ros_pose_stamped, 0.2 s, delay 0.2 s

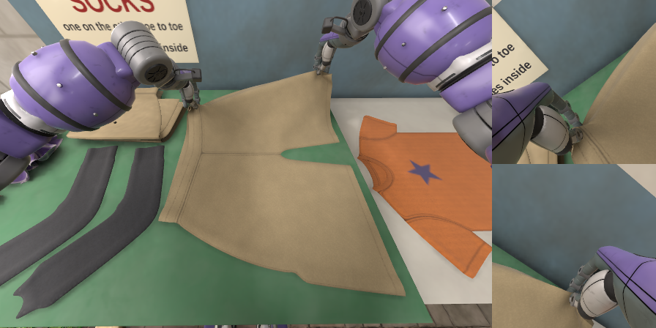R 727 -234 934, 8 0 -100, 100 0 8, 0, tips 14 51 119, 21 59 126, 3 57 125, -12 52 122. L 617 159 888, 8 0 -100, -100 0 -8, 0, tips 19 -48 121, 23 -61 126, 4 -53 123, -12 -52 122. Base. Head 0 55. Camera 185 0 1197, 57 0 -82, 0 -100 0
right_pose: {position: {x: 0.7270, y: -0.2341, z: 0.9344}, orientation: {x: 0.706, y: 0.707, z: 0.027, w: 0.031}}
right_gripper: {position: 0.0000}
right_thumb: {thumb_x: 0.0137, thumb_y: 0.0506, thumb_z: 0.1194}
right_index: {index_x: 0.0206, index_y: 0.0586, index_z: 0.1256}
right_middle: {middle_x: 0.0030, middle_y: 0.0567, middle_z: 0.1249}
right_ring: {ring_x: -0.0122, ring_y: 0.0517, ring_z: 0.1217}
left_pose: {position: {x: 0.6167, y: 0.1585, z: 0.8884}, orientation: {x: -0.707, y: 0.706, z: -0.029, w: 0.029}}
left_gripper: {position: 0.0000}
left_thumb: {thumb_x: 0.0193, thumb_y: -0.0484, thumb_z: 0.1207}
left_index: {index_x: 0.0231, index_y: -0.0610, index_z: 0.1262}
left_middle: {middle_x: 0.0038, middle_y: -0.0529, middle_z: 0.1230}
left_ring: {ring_x: -0.0121, ring_y: -0.0524, ring_z: 0.1217}
base: {forward: 0.0000, left: 0.0000, turn_left: 0.000}
head: {pan: -0.001, tilt: 0.961}

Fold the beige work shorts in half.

right_pose: {position: {x: 0.6862, y: -0.2338, z: 0.9998}, orientation: {x: 0.706, y: 0.706, z: 0.042, w: 0.041}}
right_thumb: {thumb_x: 0.0199, thumb_y: 0.0739, thumb_z: 0.1054}
right_index: {index_x: 0.0199, index_y: 0.0355, index_z: 0.1146}
right_middle: {middle_x: 0.0047, middle_y: 0.0452, middle_z: 0.1193}
right_ring: {ring_x: -0.0122, ring_y: 0.0516, ring_z: 0.1217}
left_pose: {position: {x: 0.5944, y: 0.1594, z: 0.9217}, orientation: {x: -0.707, y: 0.705, z: -0.041, w: 0.040}}
left_thumb: {thumb_x: 0.0202, thumb_y: -0.0750, thumb_z: 0.1046}
left_index: {index_x: 0.0194, index_y: -0.0356, index_z: 0.1148}
left_middle: {middle_x: 0.0043, middle_y: -0.0474, middle_z: 0.1200}
left_ring: {ring_x: -0.0121, ring_y: -0.0532, ring_z: 0.1217}
